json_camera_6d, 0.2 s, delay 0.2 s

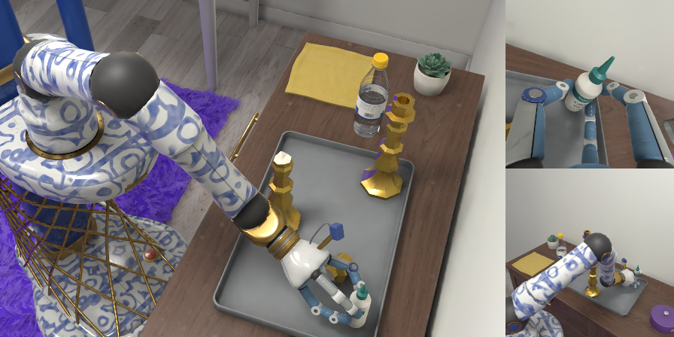R 173 243 1044, 72 69 -7, -61 59 -52, 36, tips 0 -35 148, 18 11 147, -18 11 147. Base. Camera 1835, 0 -63 -77
{"arm": {"position": [0.173, 0.243, 1.044], "rotation": [0.315, -0.424, -0.849, -0.613, 0.592, -0.523], "gripper": 0.036, "thumb": [0.000, -0.035, 0.148], "index": [0.018, 0.011, 0.147], "middle": [-0.018, 0.011, 0.147]}, "base": [0.000, 0.000, 0.000]}

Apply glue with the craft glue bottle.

{"arm": {"position": [0.152, 0.153, 0.993], "rotation": [0.559, -0.657, -0.506, -0.460, 0.262, -0.848], "gripper": 0.021, "thumb": [0.000, -0.024, 0.146], "index": [0.017, 0.004, 0.145], "middle": [-0.015, 0.003, 0.145]}, "base": [0.000, 0.000, 0.000]}
